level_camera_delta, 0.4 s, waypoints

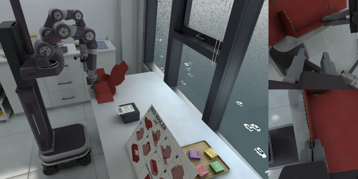R -344 793 1322, -14 87 48, 95 -2 31, 7. L -420 710 1454, 18 76 -63, -21 -60 -78, 35. Base. Camera 838, 0 53 85, 100 -1 0

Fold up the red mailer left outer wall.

R500500500500500500493 L509503484520549467500 B500500500
